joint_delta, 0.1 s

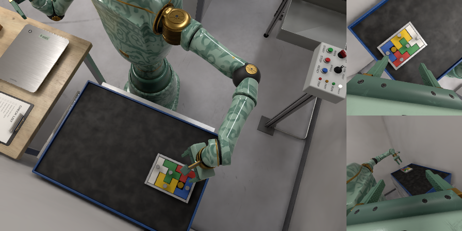R joints 30 29 30 142 -98 103 -35, 307 -191 1284, 27 96 -7, 96 -28 -4, 110. L joints 98 91 -84 84 -107 100 -76, 420 573 1102, 30 -22 -93, -61 -79 -1, 82. Torso joints 367. Base. Camera 526 580 1963, -25 -19 -95, -60 80 0

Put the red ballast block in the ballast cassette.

R500500500500500500501500 L521516538547449552585525 B500500500
